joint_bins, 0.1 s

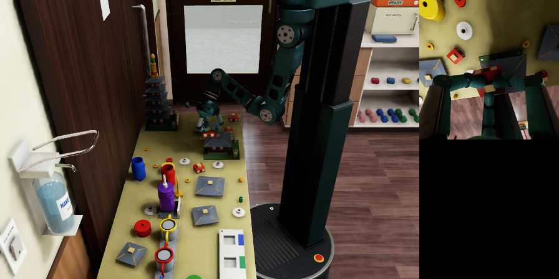R joints 63 3 112 42 -105 111, 283 -247 860, 0 0 -100, -94 -34 0, 17, tips 0 -17 135, 14 8 136, -15 9 136. Torso joints 716. Base. Camera 951 1019 1808, -39 -72 -57, -88 48 -1

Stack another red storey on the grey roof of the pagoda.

140 126 128 129 125 121 5 128 128 128 128 128 128 128 128 128 128 128 128 128
